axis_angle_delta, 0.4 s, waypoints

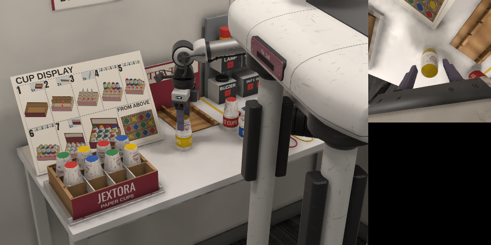R 678 185 97, 0 1 -100, 88 -47 0, 64. Base. Camera -751 534 869, 86 -21 -47, -25 -97 -1

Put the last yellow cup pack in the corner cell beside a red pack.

position: 0.0 0.0 0.0; rotation: 0.65 -0.74 -0.16 0.1; gripper: 4.2
base: 0.0 0.0 0.0
